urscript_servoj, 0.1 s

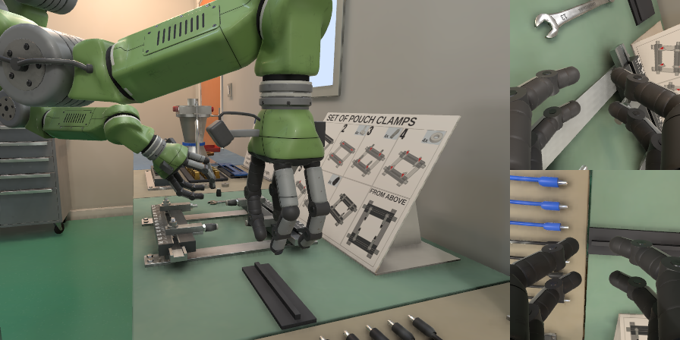R joints 32 -18 71 54 52 -136 -75, 427 -411 125, 0 0 -100, -9 100 0, 27, tips 19 -22 147, 18 21 147, -18 22 146, -18 -22 147. L joints -39 -47 41 96 121 67 8, 432 90 74, 77 8 -64, 60 -45 66, 27, tips 19 21 146, 18 -22 146, -18 -22 147, -18 22 147. Torso joints 768. Base. Camera 263 -770 273, 33 93 -18, 94 -33 1
servoj([0.5534, -0.3117, 1.2315, 0.9501, 0.8995, -2.3817, -1.3139]) # right
rq_move(201) # right
set_thumb([0.019, -0.022, 0.147]) # right
set_index([0.018, 0.021, 0.147]) # right
set_middle([-0.018, 0.022, 0.146]) # right
set_ring([-0.018, -0.022, 0.147]) # right
servoj([-0.6797, -0.8138, 0.7237, 1.6688, 2.1119, 1.1756, 0.1371]) # left
rq_move(200) # left
set_thumb([0.019, 0.021, 0.146]) # left
set_index([0.018, -0.022, 0.146]) # left
set_middle([-0.018, -0.022, 0.147]) # left
set_ring([-0.018, 0.022, 0.147]) # left
set_torso([0.768])
set_base([0.000, 0.000, 0.0000])

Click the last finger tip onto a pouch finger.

rq_move(202) # right
set_middle([-0.018, 0.021, 0.147]) # right
set_ring([-0.018, -0.022, 0.146]) # right
servoj([-0.6676, -0.7690, 0.6745, 1.6868, 2.0366, 1.2510, 0.4838]) # left
set_thumb([0.019, 0.022, 0.146]) # left
set_index([0.018, -0.022, 0.147]) # left
